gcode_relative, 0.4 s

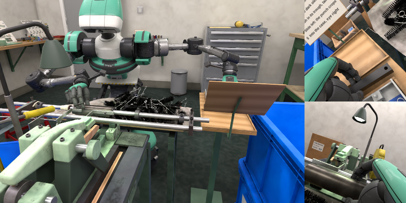R 640 36 765, 60 37 -71, 78 -8 62, 42, tips 15 20 124, 24 73 125, 7 79 125, -10 41 61, -21 40 55. L 459 613 719, 0 0 -100, -99 13 0, 18, tips 15 -31 124, 24 -64 125, 6 -64 125, -10 -40 66, -21 -39 59. Base. Camera 1318 376 1092, -92 -10 -39, -10 99 -1

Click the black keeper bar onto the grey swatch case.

T1 G91 G1 X0.0 Y0.0 Z0.0 A0.0 B0.0 C0.0 S26.7
T2 G91 G1 X0.0 Y0.0 Z0.0 A0.0 B0.0 C0.0 S25.6
T2 M100 (thumb) -1.1 2.1 0.5
